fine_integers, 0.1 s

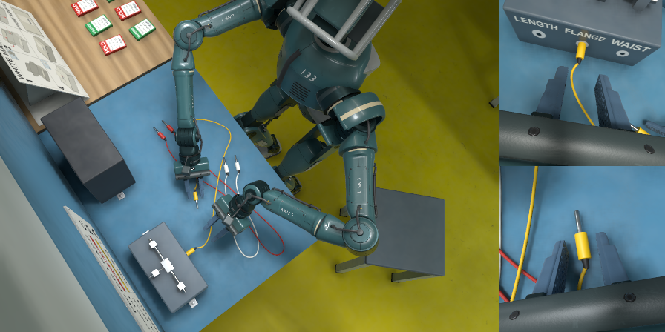R 495 151 816, 17 69 -70, 97 -23 0, 32. L 506 308 931, 69 15 -70, 21 -98 0, 32. Base. Camera 613 500 2227, -22 -25 -94, -90 41 10
49497,15119,81556,-19867,-15656,-8263,3163,50626,30835,93053,-28141,-2949,-11726,3151,0,0,0

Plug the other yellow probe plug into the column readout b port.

49493,15117,81458,-19872,-15657,-8247,67,50640,30843,93038,-28157,-2964,-11705,3151,2,0,1
